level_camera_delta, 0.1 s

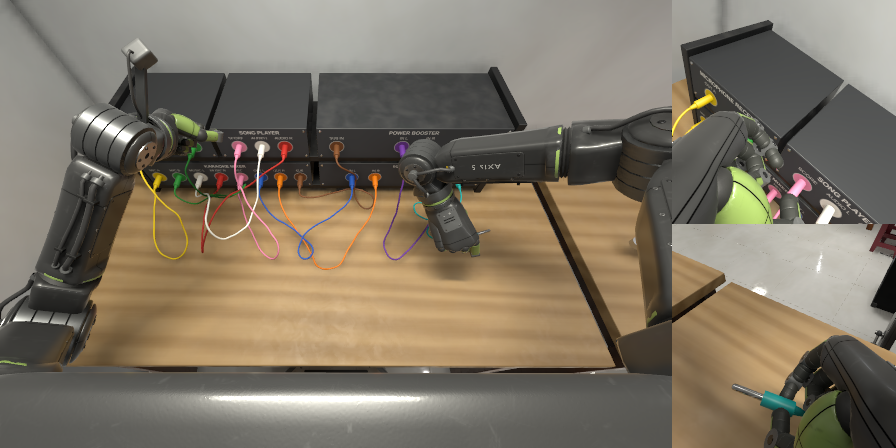R 280 538 291, 48 85 19, 23 8 -97, 1, tips 19 34 106, 19 55 109, 6 46 62, -11 43 55, -23 42 51. L -237 371 435, 52 66 54, 81 -18 -57, 15, tips 17 -26 107, 17 -68 108, 6 -44 74, -10 -40 66, -21 -39 59. Base. Head 0 58. Camera 639, 0 85 52, 100 0 0

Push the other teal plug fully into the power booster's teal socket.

R480491514502467501499t500513492i504482488m500500500r500500499l501499500 L500500500500500500501t500501500i500500500m500500500r500500500l500500500 B500500500
